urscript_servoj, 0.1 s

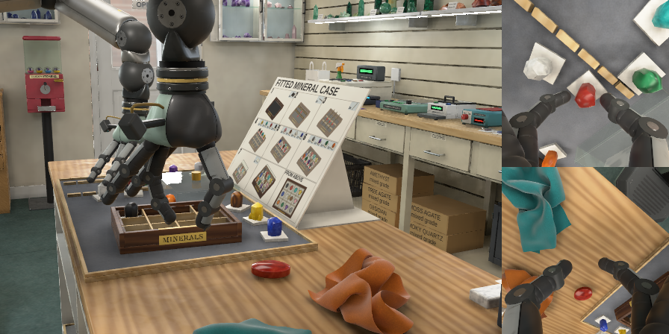R joints 132 65 -133 128 -76 10 19, 408 -339 144, 1 0 -100, -63 78 -1, 32, tips 0 -26 145, 23 103 129, 0 24 147, -23 103 129. L joints 107 49 -125 113 -65 7 7, 456 265 44, -7 -5 -100, 81 58 -9, 36, tips 0 28 145, 23 -103 129, 0 -26 146, -23 -103 129. Torso joints 780. Base. Camera 230 -982 345, 37 90 -21, 93 -38 1
servoj([2.3106, 1.1268, -2.3261, 2.2381, -1.3342, 0.1777, 0.3375]) # right
rq_move(191) # right
set_thumb([0.000, -0.026, 0.145]) # right
set_index([0.023, 0.103, 0.129]) # right
set_middle([0.000, 0.024, 0.147]) # right
set_ring([-0.023, 0.103, 0.129]) # right
servoj([1.8721, 0.8555, -2.1869, 1.9738, -1.1327, 0.1169, 0.1140]) # left
rq_move(183) # left
set_thumb([0.000, 0.028, 0.145]) # left
set_index([0.023, -0.103, 0.129]) # left
set_middle([0.000, -0.026, 0.146]) # left
set_ring([-0.023, -0.103, 0.129]) # left
set_torso([0.780])
set_base([0.000, 0.000, 0.0000])

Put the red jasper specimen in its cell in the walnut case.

servoj([1.8720, 0.8559, -2.1867, 1.9747, -1.1322, 0.1159, 0.1146]) # left
rq_move(209) # left
set_thumb([0.000, 0.019, 0.145]) # left
set_index([0.023, -0.102, 0.129]) # left
set_middle([0.000, -0.016, 0.146]) # left
set_base([0.000, 0.000, -0.0002])
